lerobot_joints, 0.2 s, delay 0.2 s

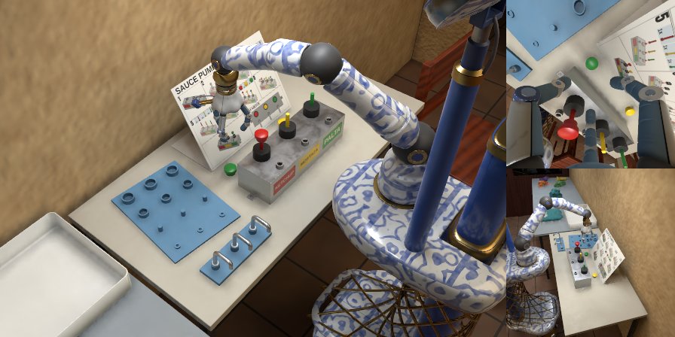R joints -38 43 -36 83 26 63 65, 572 142 994, -1 0 -100, 38 -93 0, 67, tips 0 -41 147, 36 21 147, -36 21 147. Torso joints 580. Base. Camera -316 1070 2153, 45 -53 -72, -77 -64 -1
{"j1.pos": -38.1, "j2.pos": 43.0, "j3.pos": -35.6, "j4.pos": 83.0, "j5.pos": 26.4, "j6.pos": 62.8, "j7.pos": 65.4, "grip.pos": 47, "thumb_x.pos": 0.0, "thumb_y.pos": -41.4, "thumb_z.pos": 146.7, "index_x.pos": 35.9, "index_y.pos": 20.7, "index_z.pos": 146.5, "middle_x.pos": -36.1, "middle_y.pos": 20.9, "middle_z.pos": 146.7, "t1.pos": 579.7, "forward.pos": 0.0, "left.pos": 0.0, "turn_left.pos": 0.0}

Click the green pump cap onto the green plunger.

{"j1.pos": -34.3, "j2.pos": 52.0, "j3.pos": -29.1, "j4.pos": 85.7, "j5.pos": 30.3, "j6.pos": 50.1, "j7.pos": 50.8, "grip.pos": 47, "thumb_x.pos": 0.0, "thumb_y.pos": -40.8, "thumb_z.pos": 146.7, "index_x.pos": 36.1, "index_y.pos": 20.9, "index_z.pos": 146.6, "middle_x.pos": -35.9, "middle_y.pos": 20.3, "middle_z.pos": 147.0, "t1.pos": 580.3, "forward.pos": -0.1, "left.pos": 0.1, "turn_left.pos": 0.0}
